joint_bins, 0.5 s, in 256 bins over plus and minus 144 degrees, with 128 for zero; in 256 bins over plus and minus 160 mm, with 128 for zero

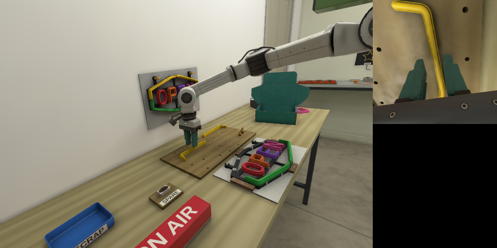R joints 22 82 -108 62 -89 71 -49, 897 117 40, -1 0 -100, 100 -1 -1, 30. Torso joints 511. Base. Camera 391 653 396, 66 -67 -33, -73 -68 -9

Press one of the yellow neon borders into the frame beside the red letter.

127 126 127 126 127 126 127 81 128 128 128 128
